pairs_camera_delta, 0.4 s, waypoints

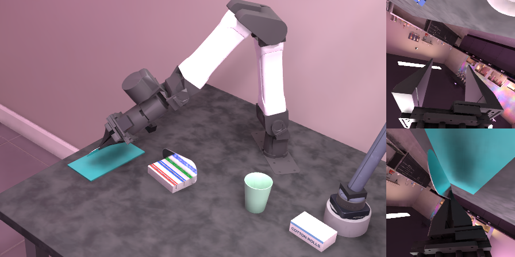R -224 44 1589, -82 56 12, 56 83 -9, 0. L 186 328 1067, -97 15 18, -1 75 -66, 75. Camera 1751, 6 -84 -54

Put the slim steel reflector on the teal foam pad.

R: position x=-7 y=+15 z=+4 rotation rx=+0.9 ry=-1.1 rz=+0.3 grip=-1
